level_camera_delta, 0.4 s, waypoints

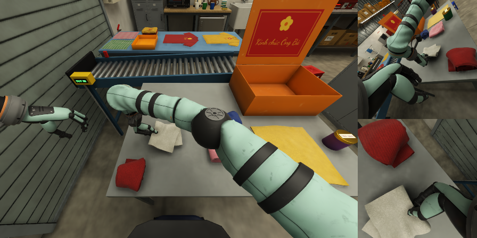R -109 437 282, 75 67 0, -67 75 0, 1, tips 13 25 105, 18 40 105, 4 38 105. L -312 306 203, 0 100 0, -77 0 -64, 26, tips 13 -20 104, 17 -59 105, 3 -59 105. Base. Head 0 36. Camera 474, 0 77 64, 100 0 0

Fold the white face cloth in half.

R503504501500494500499t506544475i496473483m502487491 L500500500500500500501t500500500i500500500m500500500 B500500500
